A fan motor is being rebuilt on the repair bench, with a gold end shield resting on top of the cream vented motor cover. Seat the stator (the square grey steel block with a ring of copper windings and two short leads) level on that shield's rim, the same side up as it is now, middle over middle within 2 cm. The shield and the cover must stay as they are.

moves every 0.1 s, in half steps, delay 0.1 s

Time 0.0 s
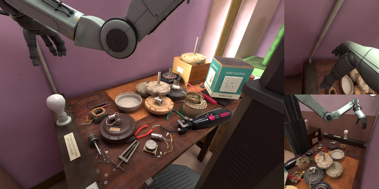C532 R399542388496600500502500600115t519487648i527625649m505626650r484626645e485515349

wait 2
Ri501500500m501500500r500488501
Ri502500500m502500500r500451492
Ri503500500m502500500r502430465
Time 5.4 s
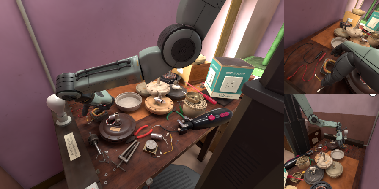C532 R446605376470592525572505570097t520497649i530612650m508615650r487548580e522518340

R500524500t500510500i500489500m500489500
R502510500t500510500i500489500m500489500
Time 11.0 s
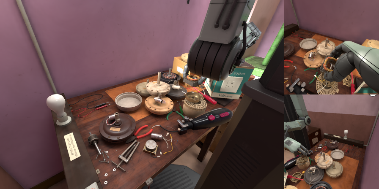C532 R568571396470592474445505584067t520513649i531599650m508599650r486552567e543522329

R514528486500490498500
R505516495
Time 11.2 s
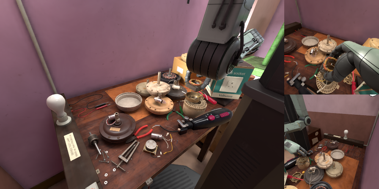C532 R570575394470592474442505582067t520513649i531599650m508599650r486552567e544522330

R502506498500498498500
hold
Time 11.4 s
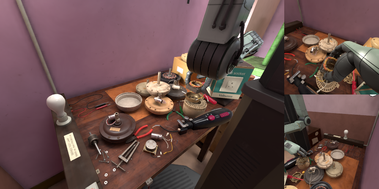C532 R570576394471592474442505581067t520513649i531599650m508599650r486552567e544522331

hold
Rt502539492i498479497m500480495
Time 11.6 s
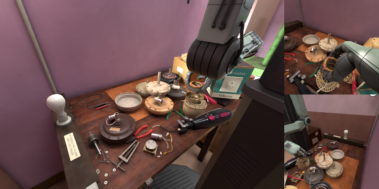C532 R570576394471592474442505581067t520513649i531599650m508599650r486552567e544522331

hold
hold
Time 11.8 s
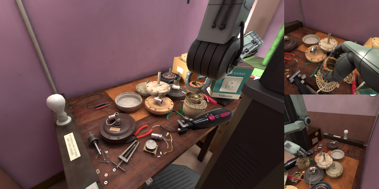C532 R570576394471592474442505581067t519513649i530599650m508599650r486552567e544522330

hold
hold
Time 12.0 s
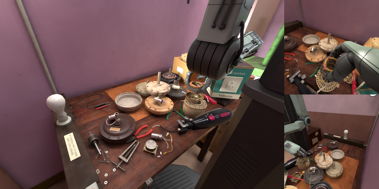C532 R570576394471592473442505581067t519513649i530599650m508599650r486552567e544522330

R500498500
R500502500
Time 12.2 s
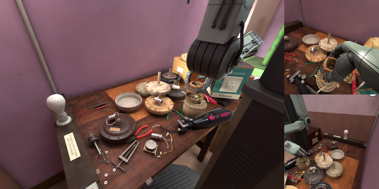C532 R570576394471592473442505581067t519513649i530599650m508599650r486552567e544522330

R502506502500498500500
R502508502
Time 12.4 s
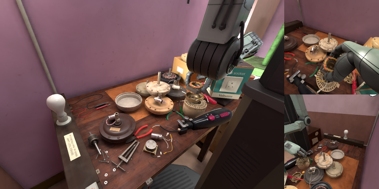C532 R570577394471592473441505581067t519513649i530599650m508599650r486552567e544522331

R502508502
R502508502
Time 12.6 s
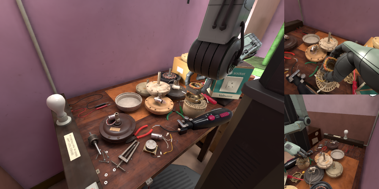C532 R570578394471592473441505580067t519513649i530599650m508599650r486552567e544522331

R502506502500500502500
R500506502
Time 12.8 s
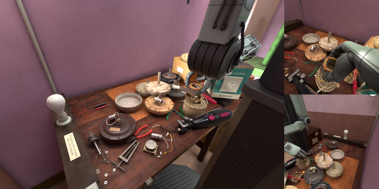C532 R570579395471592473441505580067t519513649i530599650m508599650r486552567e545522331

R500508500
R500508500
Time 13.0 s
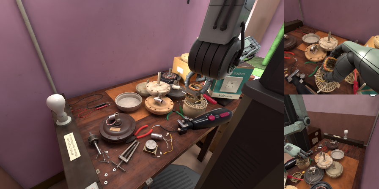C532 R570581395470592473441505580067t519513649i530599650m508599650r486552567e545522332

R502506500
R500506500
